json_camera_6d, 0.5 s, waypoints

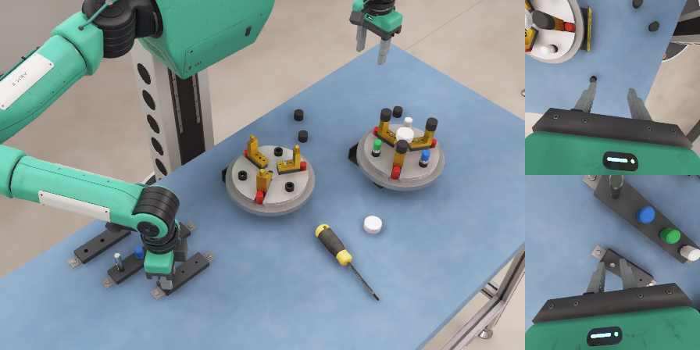R -190 204 1270, 0 67 74, 7 -74 67, 26. L 256 -288 1483, 1 67 75, -66 -56 50, 56. Base. Camera 1116, 0 -66 -75
{"right": {"position": [-0.190, 0.204, 1.270], "rotation": [-0.998, -0.052, 0.043, 0.067, -0.741, 0.668], "gripper": 0.026}, "left": {"position": [0.256, -0.288, 1.483], "rotation": [-0.752, 0.495, -0.435, -0.659, -0.558, 0.504], "gripper": 0.056}, "base": [0.000, 0.000, 0.000]}

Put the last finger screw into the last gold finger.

{"right": {"position": [-0.190, 0.207, 1.273], "rotation": [-0.998, -0.050, 0.042, 0.065, -0.745, 0.664], "gripper": 0.000}, "left": {"position": [0.256, -0.289, 1.483], "rotation": [-0.760, 0.486, -0.431, -0.650, -0.567, 0.506], "gripper": 0.056}, "base": [0.000, 0.000, 0.000]}
